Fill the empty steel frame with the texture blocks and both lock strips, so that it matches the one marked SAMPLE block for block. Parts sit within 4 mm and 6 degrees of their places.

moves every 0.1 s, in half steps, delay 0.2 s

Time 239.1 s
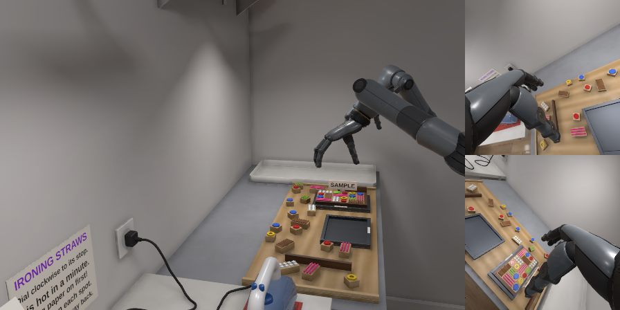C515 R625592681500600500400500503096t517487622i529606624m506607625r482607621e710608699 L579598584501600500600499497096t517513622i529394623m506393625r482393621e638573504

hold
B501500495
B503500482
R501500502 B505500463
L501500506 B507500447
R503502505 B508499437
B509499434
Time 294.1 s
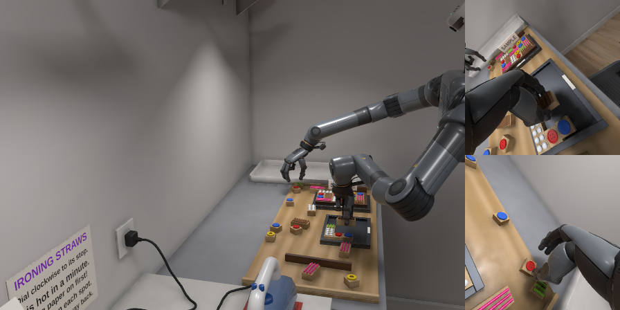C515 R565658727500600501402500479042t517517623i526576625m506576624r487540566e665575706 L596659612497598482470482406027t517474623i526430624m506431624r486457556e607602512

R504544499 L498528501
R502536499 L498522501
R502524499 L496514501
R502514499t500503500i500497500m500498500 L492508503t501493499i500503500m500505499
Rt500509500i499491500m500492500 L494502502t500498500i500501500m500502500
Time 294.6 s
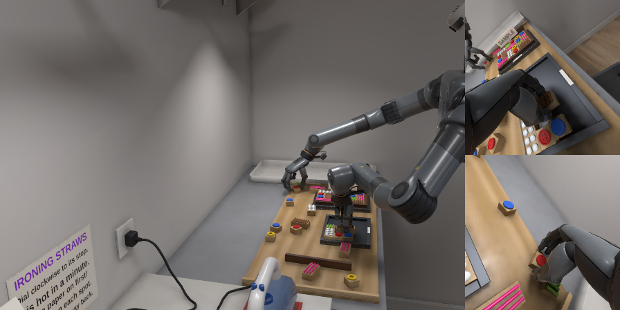C515 R566669726500600500403500478042t517517623i526576625m506576624r487540566e662581703 L595667612500599483472484405027t517474623i526430624m506431624r486457556e609604512

R500502500500498500500t500505500i499494500m500494500 Lt500501500i500499500m500499500
Rt501505500i500498500m500499500r500500499 Lt500501500m500498500
Rt501500500i500499500m500499500r500500501 Lt500501500i500498500m500498500
Rt500498500m500496500 Lt500501500i500498500m500498500
Ri500499500r500500501
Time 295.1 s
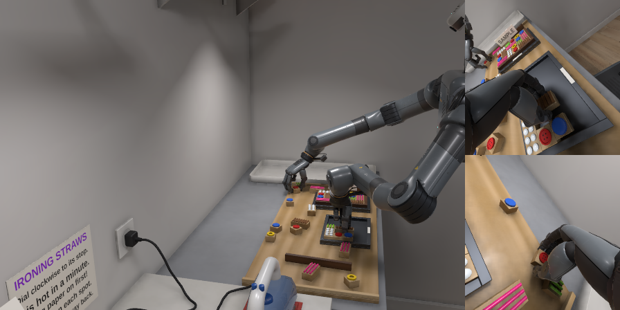C515 R566671726500600500403500477031t517523623i526571625m506571624r487540566e661583701 L594667612499599483472484405031t517476624i526429625m506429625r486457556e609604513

R500498500m500495500
Rt500503500i500498500m500500499 Lt500501500i500501500r500500501
Rt500508499i500496499m500499499r500500498 Lt500502500r500501505
Rt501512498i500494499m500498499r500500497 Li500501500
Rm500496499 Li500499500r500501505
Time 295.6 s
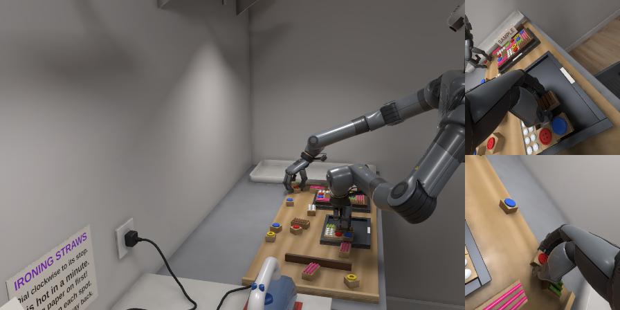C515 R566670726500600501403500477030t517522624i525569625m506568624r487540567e661583702 L594667612499599483472484405033t517477623i526428625m506428625r486457557e609604513

Rt501510498i500494499m500495499r500500497 Li500499500r500501504
Rr500500497
R500498500r500500497 L502500499496500501500r500501502
R500494500r500500497 L504496505482502509500
R500484500e505486509 L505490509467502514500r500501502
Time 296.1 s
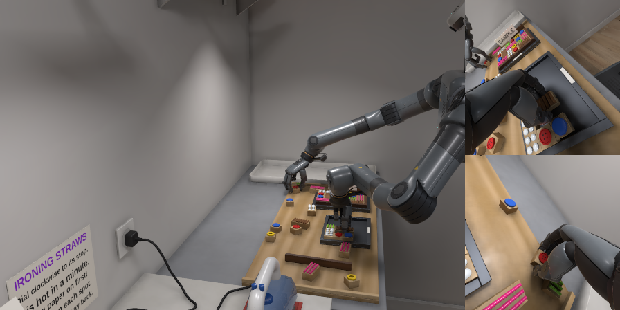C515 R566670726500600501403500477027t517524623i525568625m506568624r487540562e661583702 L594667612499599483473483405035t517479623i526427625m506428625r487459564e609604513

R500470500r500500497e512476517 L507486513461502516500
R500458500 L506488511465502514500r500500502
R502452499 L501492497478500510500
R501450497r500501498 L497496486
R501460497 L495500479
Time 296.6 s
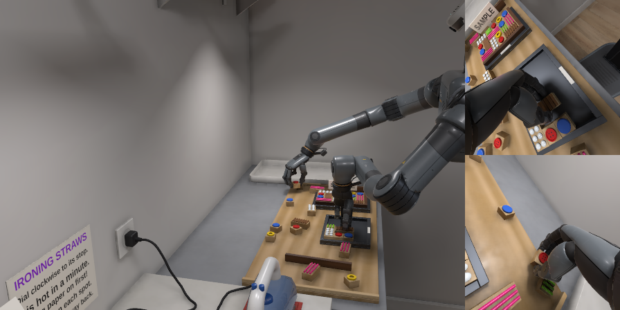C515 R566663726500600501403500477027t517524623i525568625m506568624r487540558e664578705 L595665613487589456475454415035t517479623i526427625m506428625r487460566e603603525

R499474498 L495500479
R498488501r500502499 L493500481
R499496503 L493500481
R500498500 L495500487
L499500490
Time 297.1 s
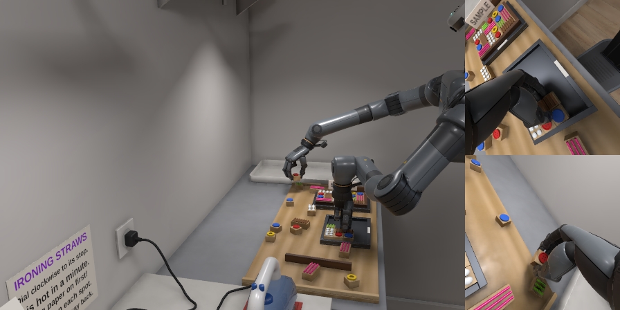C515 R566656726500600501403500477027t517524623i525568625m506568624r486542556e667574708 L593664608487588455475453415035t517479623i526427625m506428625r487460566e603602522

hold
hold
L500500500i500502500
L504498505
L505490507i500502500m500502500
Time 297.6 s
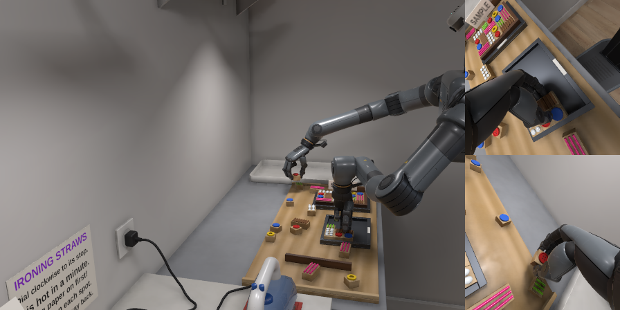C515 R566655726500600500403500477027t517524623i525568625m506568624r486543556e667574708 L593664606487589455475453415036t517479623i526426625m506426625r487460566e603602520

L504478505
L504466505
L503460503i500499500
L501460502m500499500
L500468500
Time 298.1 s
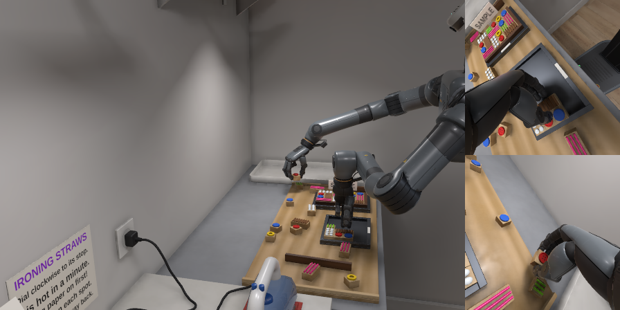C515 R566655726500600500403500477027t517524623i525568625m506568624r486543556e667574708 L594659608487588455475453415034t517479623i526428625m506428625r487460566e602601521

L500480500
L500488500
hold
hold
hold
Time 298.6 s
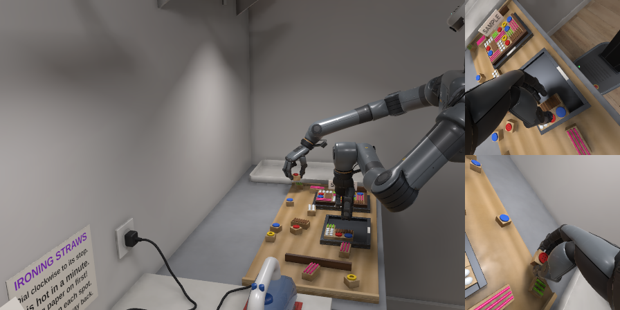C515 R566655726500600500403500477027t517524623i525568625m506568624r486543556e667574708 L594652608487588455475453415035t517479624i526427625m506427625r487460566e601600521

R505496483500496500500 L485496499504502499500t500504500i500497500m500497500
R510492467499490503500 L465492497508502499500
R515492446499482504500 L441492495513500500500
R518492426498476505500 L421494492519502500500
R523496407498470505500e527490510 L401496490523502498500
R525496396496466506500 L389498490525502500500
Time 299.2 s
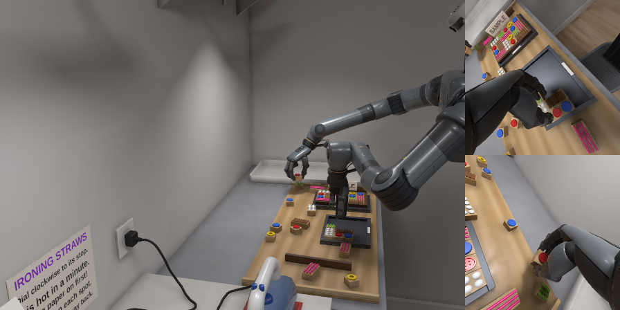C515 R568654720498600500405498470027t517524623i525568625m506568624r486543556e671573709 L587651608487591460474458413041t517482624i526424625m506424625r487460566e600598519

R527500391496464506500 L383498492527502499500
R525500391494464506500 L383500492527502499500
R526500393493464505500 L385500492527502499500
R525500391493464505500 L387500491525504500500
R525500391493464505500e499510496 L402508492523502500500
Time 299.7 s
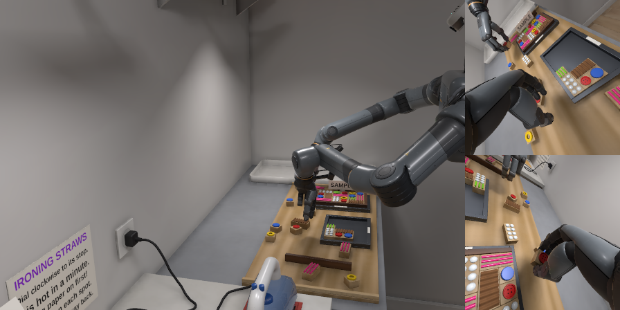C515 R574654694494600497417493445027t517524623i525568625m506568624r486543556e677572711 L560651607488597480472477407042t517483624i526424625m506424625r487460566e598594517

R525500391493464505500e490510495 L420514494519502500500
R525500391492464503500 L443518495513502500500
R525502391492464503500 L463520498509500501500
R526504393492466503500 L480518498
R527506395492466503500 L493512498
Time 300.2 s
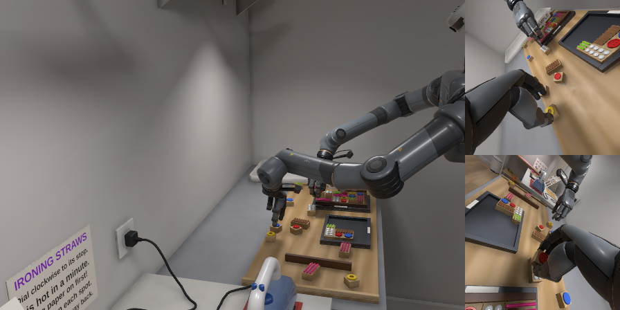C515 R581653662492599487443485419027t517524623i525568625m506568624r486543556e676576709 L532654606489599502470498405042t517483624i526424625m506424625r487460566e593592526

R523510407492470503500
R518514424494474500500e472522480
R512516445496482499500
R506516464496488501500
R506516481
